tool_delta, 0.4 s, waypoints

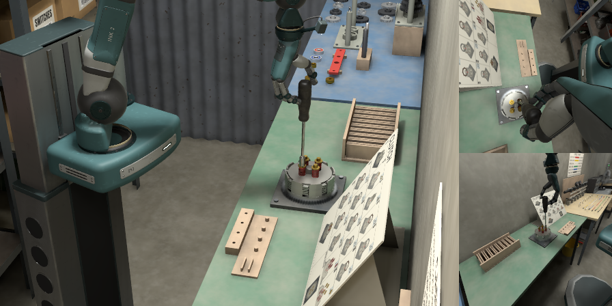R 160 742 1568, 54 80 25, -73 60 -33, 43, tips 15 18 124, 24 76 125, 6 75 125. Base. Camera 1041, -1 50 86, 100 2 0

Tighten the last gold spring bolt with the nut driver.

R503498499500436415511t500495500i500506500m500506500 B500500500
